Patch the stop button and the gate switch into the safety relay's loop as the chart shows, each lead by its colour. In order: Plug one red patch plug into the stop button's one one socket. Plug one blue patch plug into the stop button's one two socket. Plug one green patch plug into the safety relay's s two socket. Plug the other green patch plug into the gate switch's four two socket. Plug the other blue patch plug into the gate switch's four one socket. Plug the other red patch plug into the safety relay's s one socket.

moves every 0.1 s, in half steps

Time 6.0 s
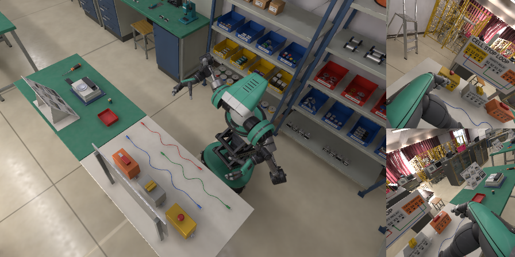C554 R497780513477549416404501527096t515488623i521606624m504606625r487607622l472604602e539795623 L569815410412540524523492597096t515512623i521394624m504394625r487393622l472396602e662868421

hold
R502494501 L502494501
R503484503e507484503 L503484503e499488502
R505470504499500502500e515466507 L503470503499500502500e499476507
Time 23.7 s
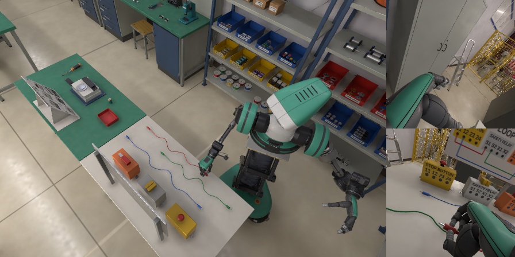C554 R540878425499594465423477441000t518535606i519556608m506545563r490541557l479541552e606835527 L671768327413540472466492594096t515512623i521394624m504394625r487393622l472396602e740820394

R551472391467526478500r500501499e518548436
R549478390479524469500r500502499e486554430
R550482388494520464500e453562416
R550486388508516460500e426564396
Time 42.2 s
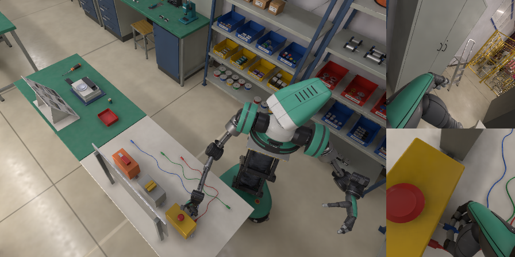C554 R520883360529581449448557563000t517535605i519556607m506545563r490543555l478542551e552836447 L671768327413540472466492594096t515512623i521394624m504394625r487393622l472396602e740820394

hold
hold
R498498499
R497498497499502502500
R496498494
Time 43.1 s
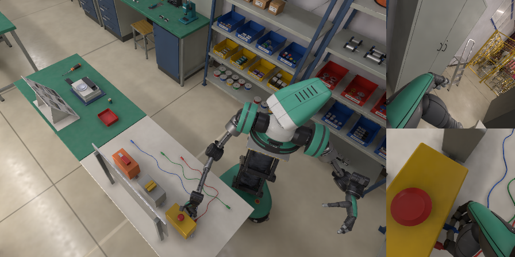C554 R518882358528581449448557563000t517535605i519556607m506545563r490543555l478542551e552835445 L671768327413540472466492594096t515512623i521394624m504394625r487393622l472396602e740820394

R492498493
hold
R497498497
hold
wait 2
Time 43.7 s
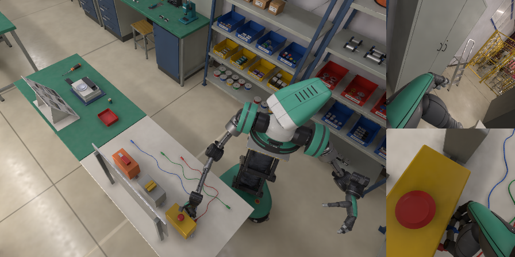C554 R517882358528582449448557563000t517536605i519557607m506545563r490543555l478542551e551834444 L671768327413540472466492594096t515512623i521394624m504394625r487393622l472396602e740820394

R496498494
R491498490
R489498488
R489498488
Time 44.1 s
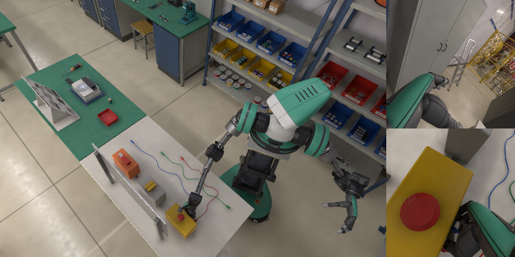C554 R516882357528582449448557563000t517536605i519557607m506545563r490543555l478542551e551833442 L671768327413540472466492594096t515512623i521394624m504394625r487393622l472396602e740820394

R488496487
R486496485t505516492i503483488
R488496487
R491496490
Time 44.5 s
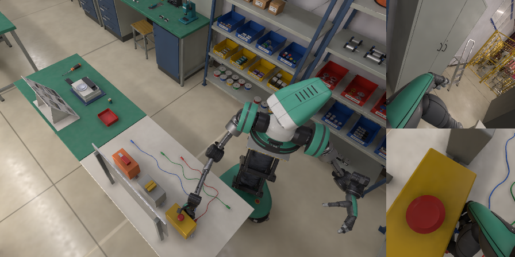C554 R515883356528582449448557564000t516536605i519557607m506545563r490543555l478542551e551832440 L671768327413540472466492594096t515512623i521394624m504394625r487393622l472396602e740820394

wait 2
R495496496
R498496499
R501496503
R505496504
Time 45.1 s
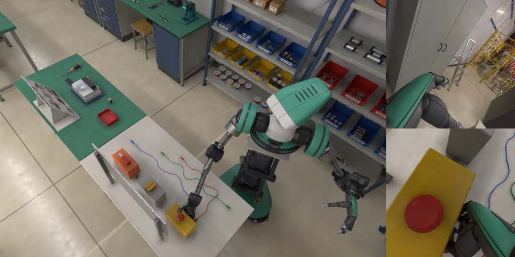C554 R515883356527581449448557563000t517536606i519557607m506545563r490543555l478542551e551833442 L671768327413540472466492594096t515512623i521394624m504394625r487393622l472396602e740820394

hold
hold
hold
R503498503
hold
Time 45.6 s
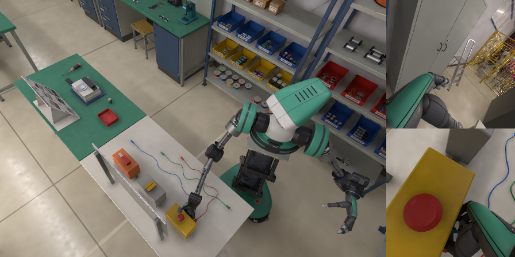C554 R516882356528581449448557563000t518536606i519557607m506545563r490543555l478542551e551833442 L671768326413540472466492594096t515512623i521394624m504394625r487393622l472396602e740820394

hold
Rt502513494i502487491
R501498503t501504498i501495497
Rt500499500i500501500
R503494503t500499500
R505480515t500498500i500501500
R512464527t500497501i500501499
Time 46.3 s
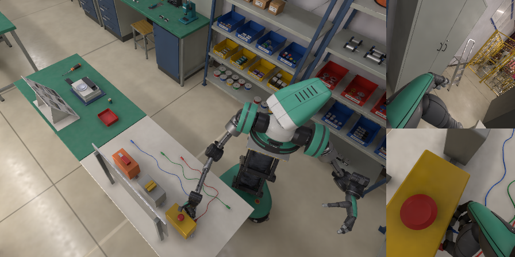C554 R517880358528581449448557563003t519533606i519559608m506545563r490543555l478542551e551833443 L671768327413540472466492594096t515512623i521394624m504394625r487393622l472396602e740820394

R528448546499496504500t500494501i499505499m500500502r500499501l500499501e490522554
R543444558499490510500t499493501i498509500m500499506r500499502
R558460548497478522500r500499505l501498505
R565482527493466533500t499497499m500500506r500499504l500499504
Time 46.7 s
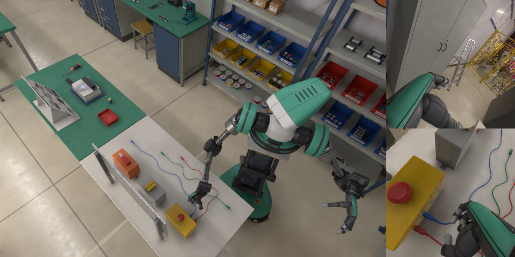C554 R526870368523583450434551555014t518526607i518567608m506544568r490542559l478540554e550839456 L671768327413540472466492594096t515512623i521394624m504394625r487393622l472396602e740820394

R567496515491458539500m500500506r500499507l501499506
R566500512489458538500
R566502512487458538500r500499505l501499504
R566502512486456535500l500500502
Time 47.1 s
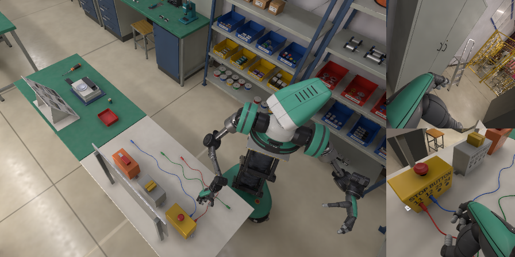C554 R540870370514584448409532526015t517526606i517568608m506544573r490540565l479539559e549842469 L671768327413540472466492594096t515512623i521394624m504394625r487393622l472396602e740820394

R563504514487454531500m500500501l500500501e483492560
R563508514489452530500e479486554
R562510511492450529500
R561510508497448527500
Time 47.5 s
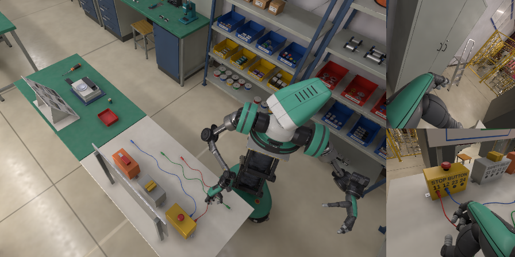C554 R553872373515584448401511490015t517526606i517568608m506544574r490540566l479539559e546840480 L671768327413540472466492594096t515512623i521394624m504394625r487393622l472396602e740820394

R559512508504448525500
R557512507510450525500
R555512506517450523500
R551512505522450521500
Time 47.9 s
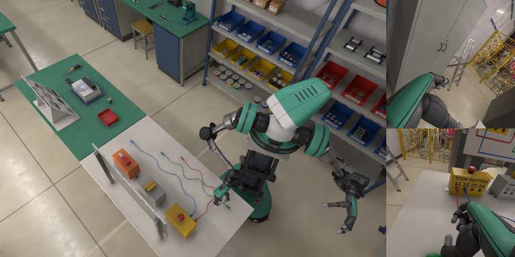C554 R566874375516591462411497454015t517526606i517568608m506544574r490540566l479539559e543837481 L671768327413540472466492594096t515512623i521394624m504394625r487393622l472396602e740820394

R550514503526450517500e484486473
R548516502528452516500
R544526503529458514500
R537538502525466513500
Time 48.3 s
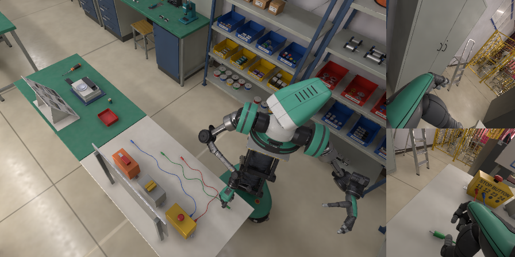C554 R575880377513598487431499427015t517526606i517568608m506544574r490540566l479539559e541836475 L671768327413540472466492594096t515512623i521394624m504394625r487393622l472396602e740820394

R523544502516478508500
R508542501
R500528500
hold
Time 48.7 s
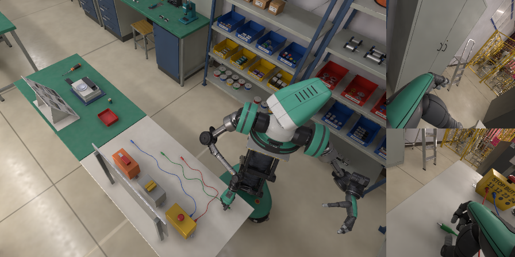C554 R577887377512599493436502423015t517526606i517568608m506544574r490540566l479539559e543837473 L671768327413540472466492594096t515512623i521394624m504394625r487393622l472396602e740820394

hold
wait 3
R498502499
R497504497
R498506495
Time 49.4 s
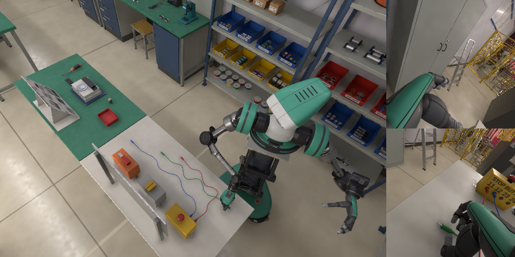C554 R577888377512599492436502423015t517526606i517568608m506544574r490540566l479539559e543837473 L671768327413540472466492594096t515512623i521394624m504394625r487393622l472396602e740820394

R498506495500502500500
R495508496
R495508496
R496508499
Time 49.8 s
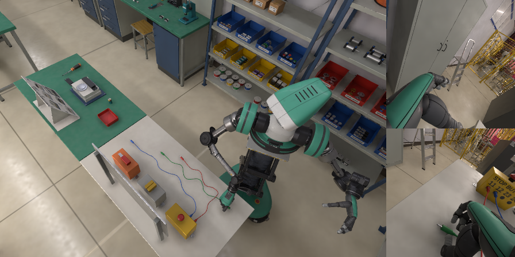C554 R576889376512599492435502424015t517526606i517568608m506544574r490540566l479539559e544838472 L671768327413540472466492594096t515512623i521394624m504394625r487393622l472396602e740820394

R500508500
R500510500
R500512500
R500512500
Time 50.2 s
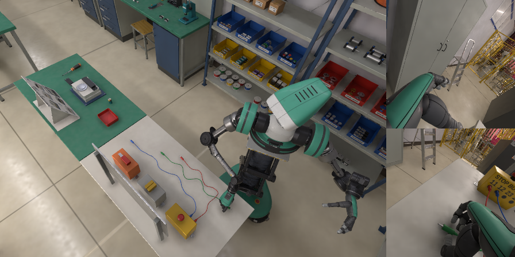C554 R576892376512599492435502424015t517526606i517568608m506544574r490540566l479539559e544838472 L671768327413540472466492594096t515512623i521394624m504394625r487393622l472396602e740820394

R500510500
R500510500
R500510500
R500510500
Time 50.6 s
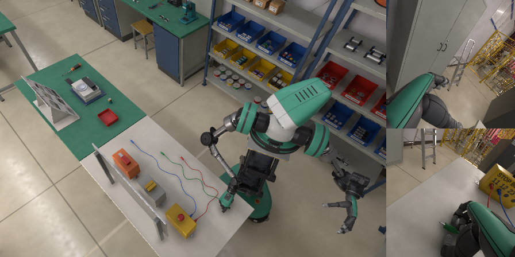C554 R576894375512599492435502424015t517526606i518568607m506544574r490540566l479539559e545839473 L671768327413540472466492594096t515512623i521394624m504394625r487393622l472396602e740820394

R500500500
Ri499501501
hold
R500500500
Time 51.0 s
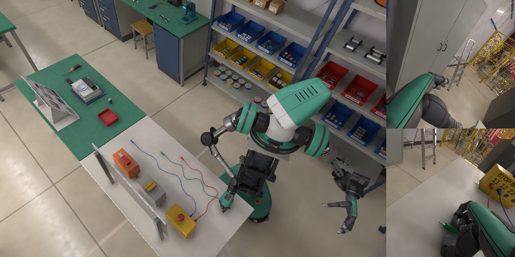C554 R576894375512599492435502424015t517526606i517568607m506544574r490540566l479539559e545839473 L671768327413540472466492594096t515512623i521394624m504394625r487393622l472396602e740820394

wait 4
R500502500
hold
hold
Rt500502501i500498501
Rt500505501i500496501
Ri501495500
Rt500504500i501495500
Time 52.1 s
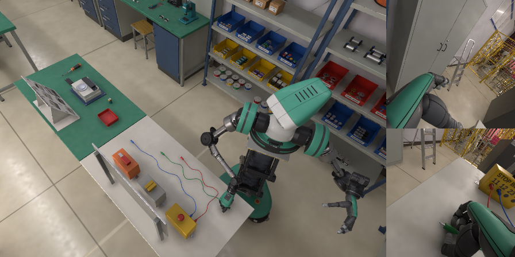C554 R576894375512599492435501424010t518529607i518565608m506544574r490540566l479539559e545839473 L671768327413540472466492594096t515512623i521394624m504394625r487393622l472396602e740820394

Ri501495500
Ri500495500
Rt500502500i500495500
Rt500503500i500495500
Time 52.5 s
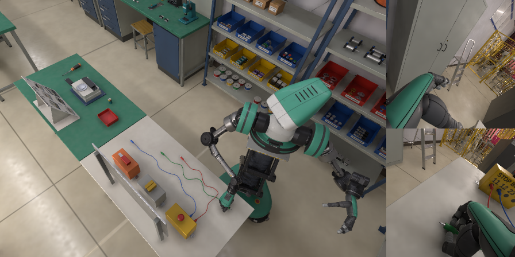C554 R576894375512599492435502424005t518532606i518559608m506544574r490540566l479539559e545839473 L671768327413540472466492594096t515512623i521394624m504394625r487393622l472396602e740820394

Rt500504500i501495500
Rt500502499i500498499
Rt501509495i502491495m500500497r500500498l500500498
Rt502516491i503486490r500500497
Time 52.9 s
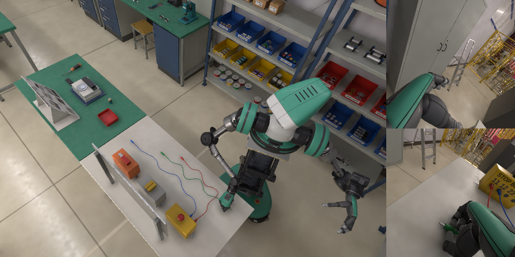C554 R576894375512599492435502424002t518533606i519557607m507544574r490540566l479539559e545839473 L671768327413540472466492594096t515512623i521394624m504394625r487393622l472396602e740820394

Rt502517490i503484489m500500497l501500497
Rt502518490i503483489m500500497r500500497
Ri503483490m500500497r500500497l501501498
Rm500500497l500500498
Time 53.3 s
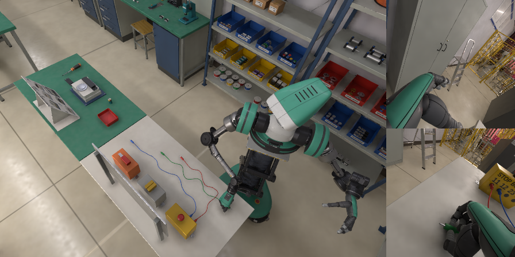C554 R576894376512599492435502424000t517535605i519556607m507544570r490540562l479540556e545839473 L671768327413540472466492594096t515512623i521394624m504394625r487393622l472396602e740820394

Rt503517491m500500497r500500497l500500498
R499498502
R497478501m500500497r500500497l500501498
R492456504496504499500
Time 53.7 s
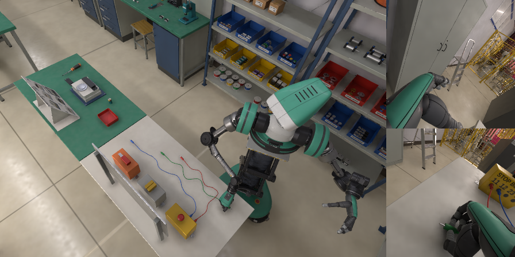C554 R576892376512599492435502424000t517535605i519556607m507544566r491540559l479540554e545839473 L671768327413540472466492594096t515512623i521394624m504394625r487393622l472396602e740820394

R471446515487518493500t503515492i503484490m500500497r499501498l500501498
R445450530478530490500t502511495i502488493m500500497r499501498l500501498
R427460538470540488500t502508496i502491495m500501498
R420470542469546485500t502510495i502489494r500501499e472460575
